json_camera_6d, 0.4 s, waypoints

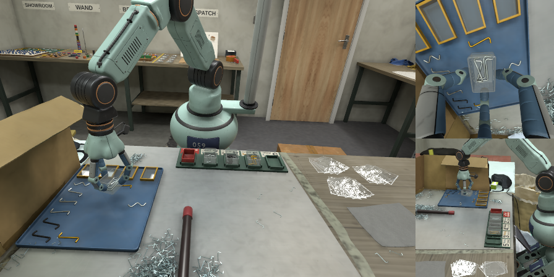R -264 114 670, -4 89 46, 66 37 -65, 44, tips 0 -36 146, 24 14 147, -22 12 146. Base. Camera 488, 4 -89 -45
{"arm": {"position": [-0.264, 0.114, 0.670], "rotation": [0.748, -0.278, 0.602, 0.662, 0.371, -0.651], "gripper": 0.044, "thumb": [0.000, -0.036, 0.146], "index": [0.024, 0.014, 0.147], "middle": [-0.022, 0.012, 0.146]}, "base": [0.000, 0.000, 0.000]}

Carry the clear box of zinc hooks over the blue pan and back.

{"arm": {"position": [-0.123, 0.092, 0.701], "rotation": [0.703, -0.302, 0.644, 0.710, 0.346, -0.613], "gripper": 0.029, "thumb": [0.000, -0.025, 0.144], "index": [0.010, 0.005, 0.140], "middle": [-0.010, 0.007, 0.141]}, "base": [0.000, 0.000, 0.000]}
